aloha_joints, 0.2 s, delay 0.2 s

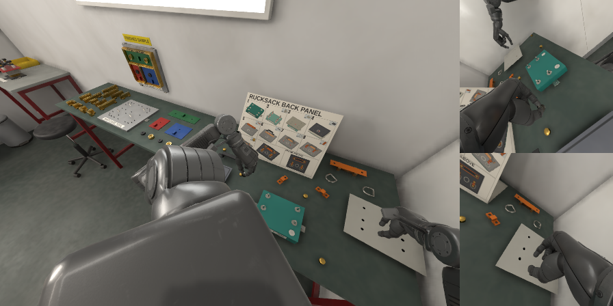R joints 46 10 -48 90 28 -79 21, 519 22 958, 0 0 -100, 87 50 0, 10, tips 15 29 124, 15 65 125, 7 44 75, -10 40 66, -22 40 59. L joints -31 37 44 125 84 -93 -55, 218 386 948, 0 1 -100, -55 83 1, 0, tips 15 -37 124, 16 -57 126, 6 -44 70, -10 -41 62, -21 -40 56. Torso joints 383. Base. Head 67 48. Camera 21 75 1474, 26 62 -74, 92 -39 0
[-0.535, 0.645, 0.760, 2.187, 1.464, -1.628, -0.964, 0.00, 0.015, -0.037, 0.124, 0.016, -0.057, 0.126, 0.006, -0.044, 0.070, -0.010, -0.041, 0.062, -0.021, -0.040, 0.056, 0.808, 0.169, -0.844, 1.565, 0.490, -1.371, 0.375, 0.11, 0.015, 0.029, 0.124, 0.015, 0.065, 0.125, 0.007, 0.044, 0.075, -0.010, 0.040, 0.066, -0.022, 0.040, 0.059, 0.383, 0.000, 0.000, 0.000, 1.171, 0.837]

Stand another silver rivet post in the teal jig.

[-0.405, 0.744, 0.400, 2.309, 1.485, -1.648, -1.040, 0.00, 0.015, -0.041, 0.124, 0.016, -0.054, 0.125, 0.006, -0.044, 0.070, -0.010, -0.040, 0.063, -0.021, -0.040, 0.056, 0.808, 0.169, -0.844, 1.564, 0.490, -1.370, 0.375, 0.11, 0.015, 0.029, 0.124, 0.015, 0.065, 0.126, 0.007, 0.044, 0.075, -0.010, 0.040, 0.066, -0.021, 0.040, 0.058, 0.384, 0.000, 0.000, 0.000, 1.170, 0.837]
